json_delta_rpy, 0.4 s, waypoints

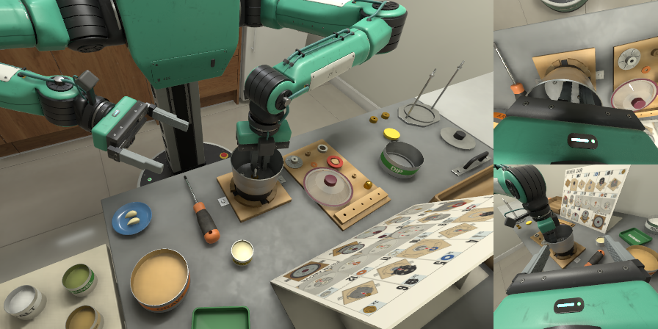R 510 -167 182, 63 73 -26, 76 -65 0, 110. L 538 24 64, 0 0 -100, 32 95 0, 14. Base. Camera 906 -230 550, -58 35 -74, 46 89 6

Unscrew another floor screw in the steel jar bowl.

{"right": {"position": {"x": -0.3, "y": -0.6, "z": 0.4}, "rotation": {"roll": 0.2, "pitch": 0.4, "yaw": -0.1}}, "left": {"position": {"x": 0.9, "y": -1.1, "z": 9.7}, "rotation": {"roll": 0.0, "pitch": 0.1, "yaw": -34.5}}, "base": {"forward": 0.1, "left": 0.3, "turn_left": 0.0}}
